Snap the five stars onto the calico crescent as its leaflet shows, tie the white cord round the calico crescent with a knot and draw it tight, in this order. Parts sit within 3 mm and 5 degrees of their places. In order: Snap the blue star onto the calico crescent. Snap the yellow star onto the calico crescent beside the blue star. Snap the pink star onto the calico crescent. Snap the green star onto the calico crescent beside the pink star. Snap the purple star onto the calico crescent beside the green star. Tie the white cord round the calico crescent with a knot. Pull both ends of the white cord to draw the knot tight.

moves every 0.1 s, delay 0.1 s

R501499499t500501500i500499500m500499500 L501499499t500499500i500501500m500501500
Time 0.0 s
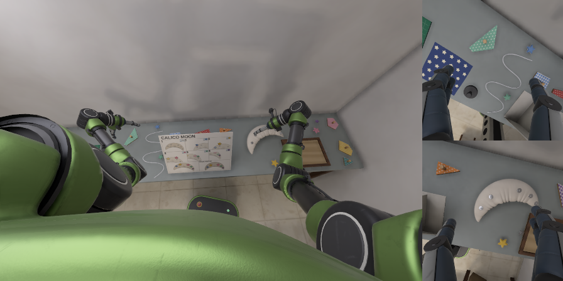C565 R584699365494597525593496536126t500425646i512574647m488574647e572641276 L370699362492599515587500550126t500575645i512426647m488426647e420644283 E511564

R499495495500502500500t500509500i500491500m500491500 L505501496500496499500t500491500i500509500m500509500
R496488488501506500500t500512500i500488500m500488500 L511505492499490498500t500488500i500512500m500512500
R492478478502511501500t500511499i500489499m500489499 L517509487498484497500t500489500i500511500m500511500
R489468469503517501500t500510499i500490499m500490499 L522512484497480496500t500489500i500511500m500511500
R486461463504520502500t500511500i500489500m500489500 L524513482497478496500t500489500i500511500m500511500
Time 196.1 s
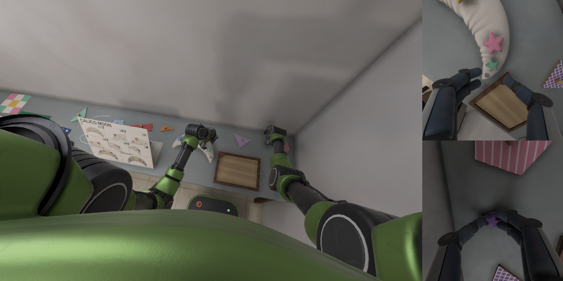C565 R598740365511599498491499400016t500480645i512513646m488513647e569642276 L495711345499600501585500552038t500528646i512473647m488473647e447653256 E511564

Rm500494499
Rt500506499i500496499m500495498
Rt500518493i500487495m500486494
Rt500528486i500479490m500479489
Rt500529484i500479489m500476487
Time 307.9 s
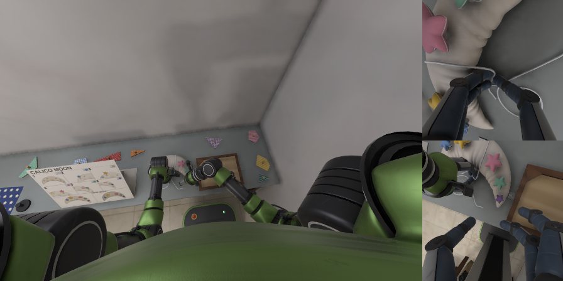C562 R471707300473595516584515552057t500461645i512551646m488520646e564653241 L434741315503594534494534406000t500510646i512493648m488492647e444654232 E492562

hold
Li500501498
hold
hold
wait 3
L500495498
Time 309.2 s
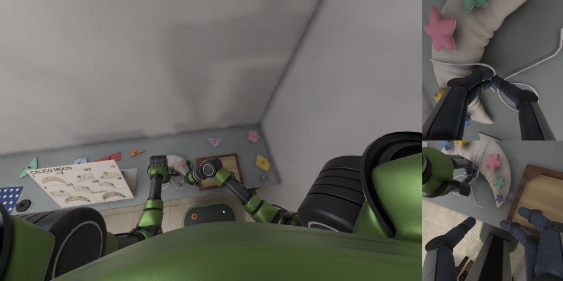C562 R471707300473595516584515552057t500461645i512551646m488520646e564653241 L434738315502595532496533406000t500506644i512493646m488492647e444654231 E492562

L500491498
hold
hold
hold
hold
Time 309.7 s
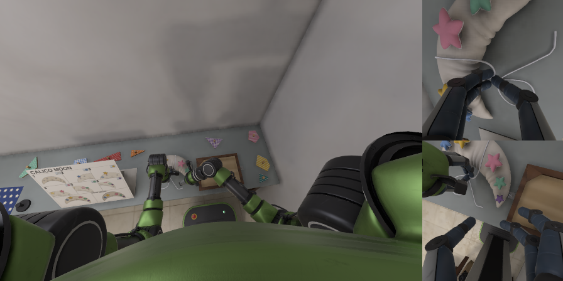C562 R471707300473595516584515552057t500461645i512551646m488520646e564653241 L434735314502595531497531405000t500506644i512493646m488492647e444654231 E492562

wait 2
L499496498499494498500
L498494496498488495500
L498491495497482492500
L498491495497480491500
L498491495497479491500
L498493495497479492500
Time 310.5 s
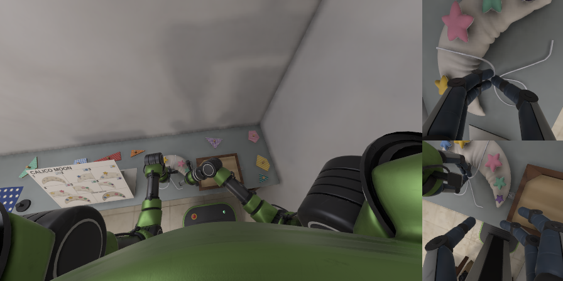C562 R471707300473595516584515552057t500461645i512551646m488520646e564653241 L434733313503596529515528405000t500506644i512493646m488492647e444654231 E492562

L498495496497478493500
L499497497497478494500
L500498498497478495500
L500499497497478495500
L500499497497478495500
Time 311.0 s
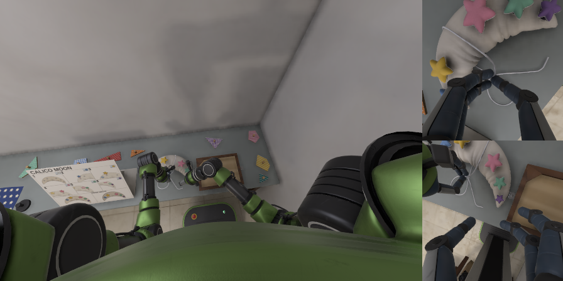C562 R471707300473595516584515552057t500461645i512551646m488520646e564653241 L433731312504596526545521413000t500506644i512493645m488492647e444654232 E492562

L500499497497477495500
L500499498497477495500
L500499498497478495500
L500499498497478495500
L500499498497478495500
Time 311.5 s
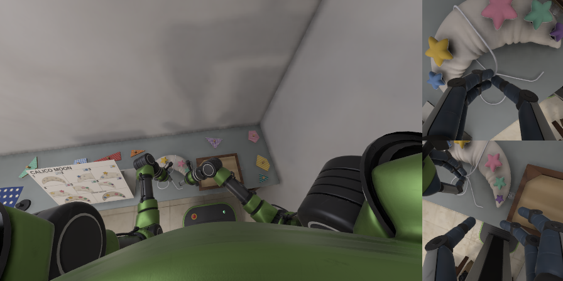C562 R471707300473595516584515552057t500461645i512551646m488520646e564653241 L433731311503597523572514431000t500506644i512493645m488492647e445654231 E492562

L500499498497478496500
L500499498497478496500
L500499497497477496500
L500499498498477495500
L500499498498479495500
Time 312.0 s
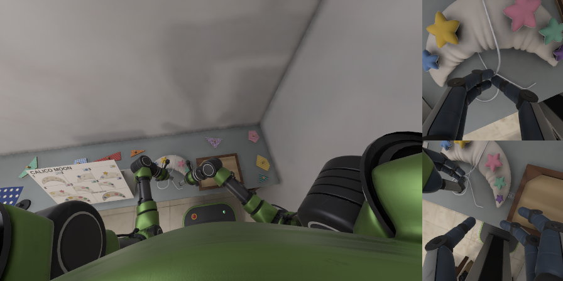C562 R471707300473595516584515552057t500461645i512551646m488520646e564653241 L433731310503598519590506457000t500506644i512493645m488492647e446654230 E492562

L500500498498481496500
L500500498498487497500
hold
hold
hold
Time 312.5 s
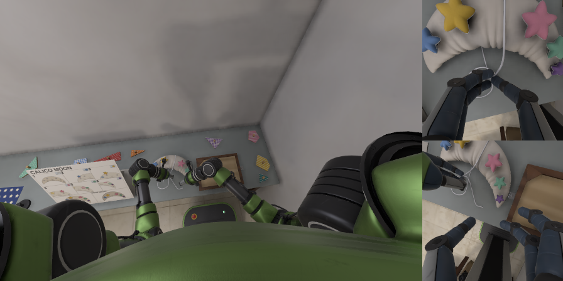C562 R471707300473595516584515552057t500461645i512551646m488520646e564653242 L432731310504599517598500479000t500506644i512493645m488492647e447653228 E492562

hold
L500503500
L500508500500500501500
L500511501499500501500
L500513500
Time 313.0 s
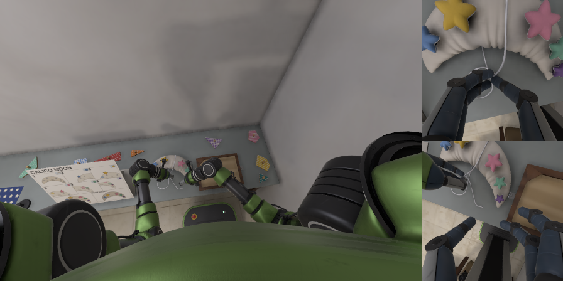C562 R471707300473595516584515552057t500461645i512551646m488520646e564653242 L432732310504599517598500480000t500506644i512493645m488492647e447653229 E492562

L500513501
L500513500499500500500
L501513501498500500500
L501512500
L501508501
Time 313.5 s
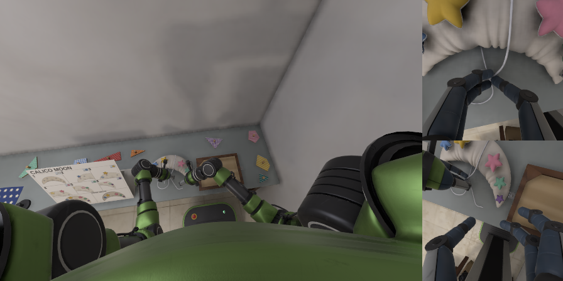C562 R471707300473595516584515552057t500461645i512551646m488520646e564653241 L432738311503599514598500480000t500506644i512493645m488492647e445654231 E492562

hold
L500501499
hold
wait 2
Lt500511501i500491501m500494499
hold
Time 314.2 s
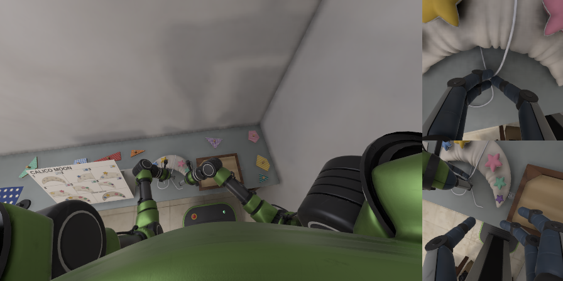C562 R471707300473595516584515552057t500461645i512551646m488520646e564653241 L432740311503599514598500480000t500506644i512493645m488492647e445654232 E492562

Lt500510501m500495500
hold
hold
Li500499500m500499500
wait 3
R495502498500499498500t500502489i500491498m500516489 L501492500
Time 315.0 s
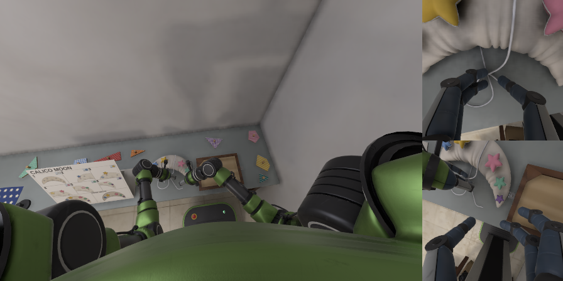C562 R471707300473595516584515552057t500461645i512551646m488520646e564653241 L432740311503599514598500480016t500518645i512484646m488485646e445654232 E492562

R489505498499498496500t500506484i500487493m500512484 L500483500
R484507497498496494500t500507486i500487490m500509486 L499476499500500501500
R483508497497496494500t500509493i500487487m500498493 L496473498500501501500
R483509497497496494500t500510498i500489491m500492498 L488473495501505503500
R483511497498496494500t500512500i500489495m500488500 L479475492502509506500
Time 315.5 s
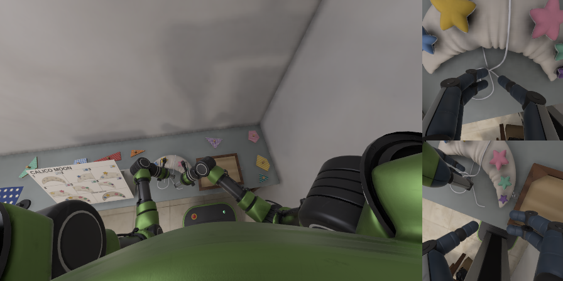C562 R466709299479597513583511554042t500471630i512533634m488528631e560653246 L432732311502599514598500479016t500518645i512484646m488485646e446654230 E492562

R482515497498496494500t500511500i500491498m500489500 L469478488503513508500
R481518497497496494500t500506500i500487499m500495500 L463481486504515510500
R480521498497496494500t500502499i500498499m500498499 L460483485504517511500
R481523498497496494500t500508496i500495498m500494498 L460484485504517511500
R481524498497497495500t500501500i500498500m500499500 L465486487503515510500
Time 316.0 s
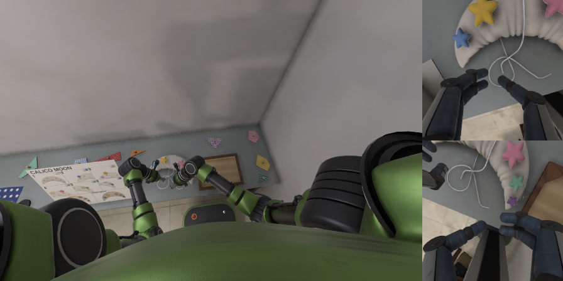C562 R458716298487599508581506559019t500483629i512520630m488517630e551654253 L418724306494598520591513461016t500518645i512484646m488485647e448653228 E492562

R481524498497497495500t500504498i500496499m500497499 L472489489502512508500
R481523498497497495500t500497502i500497501m500501501 L483493493
R481523498497496495500
R481523498497496495500 L498498498500501502500
R482523498497496495500
